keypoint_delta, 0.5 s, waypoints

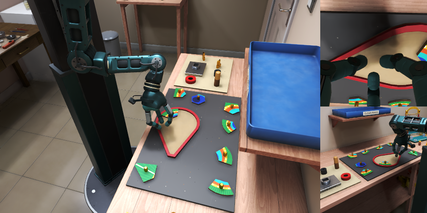R -31 657 650, 24 96 -11, 71 -9 70, 21, tips 0 -19 152, 17 10 152, -16 9 152. Base. Camera 723, -4 66 75, 100 6 0

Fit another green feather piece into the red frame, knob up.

R475499393464500496477503454t500501500i499500500m500500500 B500500500
